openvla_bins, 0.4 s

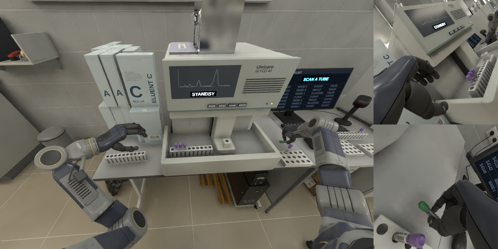R 577 94 738, 25 74 62, -8 -62 78, 1, tips 15 36 123, 16 59 125, 7 44 67, -10 42 59, -22 41 53. L -186 66 506, 56 26 78, -55 83 12, 49, tips 15 -15 124, 21 -79 125, 4 -79 125, -12 -79 122, -28 -81 109. Camera 574, 0 -78 -63

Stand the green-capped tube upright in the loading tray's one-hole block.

104 96 114 134 106 156 0 128 128 128 128 128 128 128 128 128 128 128 128 128 128 128 128 128 128 128 128 128 130 128 128 128 128 128 128 128 128 128 128 128 128 128 128 128
